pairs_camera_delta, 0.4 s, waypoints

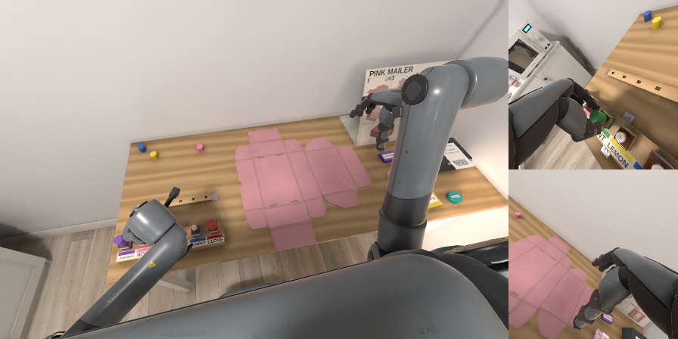R 291 -105 540, 0 56 83, -21 -81 54, 96, tips 17 -13 122, 29 106 123, 6 107 125, -18 107 121. L -291 190 622, 10 57 82, 98 11 -19, 10, tips 15 -27 123, 25 -63 124, 6 -44 72, -13 -41 64. Base. Camera 712, 0 -55 -83

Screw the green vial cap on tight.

R: position x=+0 y=+0 z=+0 | L: position x=-1 y=+0 z=+0 rotation rx=+0.0 ry=+7.8 rz=+11.9 grip=-10 thumb thumb_x=+3 thumb_y=-18 thumb_z=-5 index index_x=-1 index_y=+18 index_z=-6 middle middle_x=+0 middle_y=+0 middle_z=-4 ring ring_x=+0 ring_y=+0 ring_z=-4 | base forward=+0 left=+0 turn_left=+0.0
